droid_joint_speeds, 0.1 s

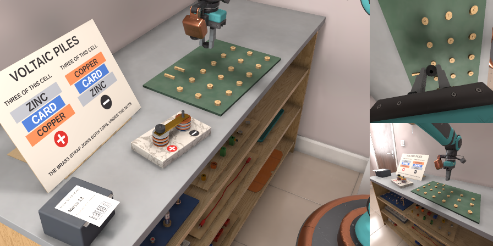R joints -6 13 91 0 75 -101, 782 72 112, 1 0 -100, -96 -29 -1, 25. Camera -182 1039 775, 60 -54 -59, -67 -75 1

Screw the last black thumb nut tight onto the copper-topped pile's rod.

[-0.36, -0.18, 0.23, -0.04, -0.06, -0.96, 1.00]
